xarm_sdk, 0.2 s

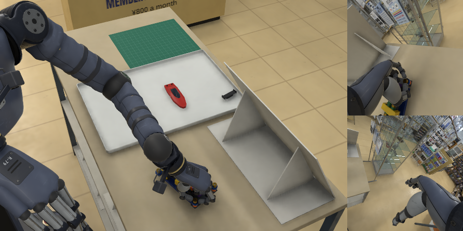R 473 -189 468, 0 0 -100, 100 0 0, 96, tips 15 -12 123, 21 106 124, 4 106 125, -13 107 122, -28 104 102. L 571 194 43, 0 0 -100, -95 -31 0, 6, tips 16 -32 106, 21 -61 108, 7 -45 70, -10 -42 63, -21 -40 56. Base. Camera 789 -417 1010, -30 65 -70, 91 42 0
right.set_servo_cartesian([472.5, -189.1, 467.8, -179.9, 0.0, 89.9])
right.set_gripper_position(850)
right.move_thumb(14.9, -12.1, 123.1)
right.move_index(21.1, 105.7, 124.2)
right.move_middle(3.9, 106.3, 125.3)
right.move_ring(-12.5, 106.7, 121.6)
right.move_little(-28.1, 104.4, 102.2)
left.set_servo_cartesian([571.5, 194.0, 43.4, 179.8, 0.0, -71.9])
left.set_gripper_position(53)
left.move_thumb(16.0, -32.0, 106.3)
left.move_index(21.1, -60.8, 107.9)
left.move_middle(6.7, -45.1, 69.6)
left.move_ring(-10.0, -42.1, 62.7)
left.move_little(-21.4, -40.3, 56.4)
base.move(0.0, 0.0, 0.0)

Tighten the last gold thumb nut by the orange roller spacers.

right.set_servo_cartesian([472.5, -189.3, 467.8, -180.0, 0.0, 89.9])
right.move_thumb(14.9, -12.0, 123.1)
left.set_servo_cartesian([571.6, 194.2, 43.6, 179.9, 0.0, -71.9])
left.set_gripper_position(23)
left.move_thumb(19.8, -35.0, 105.3)
left.move_index(18.7, -56.2, 106.4)
left.move_middle(6.7, -45.1, 68.9)
left.move_ring(-10.0, -42.1, 62.4)
left.move_little(-21.7, -40.4, 56.0)
